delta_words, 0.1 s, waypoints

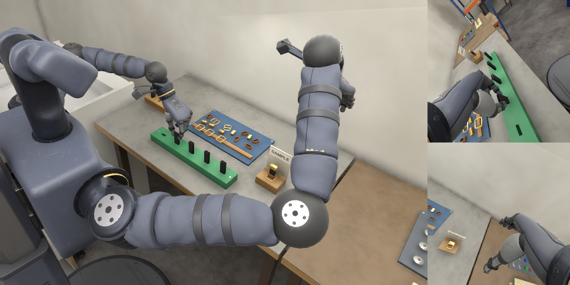R 282 469 657, 0 100 0, 73 0 68, 96, tips 15 -12 123, 21 106 124, 4 106 125, -13 107 122, -28 104 102. L -103 731 870, -2 100 1, -77 -3 63, 6, tips 15 -31 124, 16 -59 125, 6 -45 63, -11 -43 55, -22 -42 51. Base. Camera 802, 2 66 75, 100 -3 0

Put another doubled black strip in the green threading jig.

R away 1 L right 0 tipaway 0 open 2t500503500i500498500m500500500r500500500l500500500 B500500500
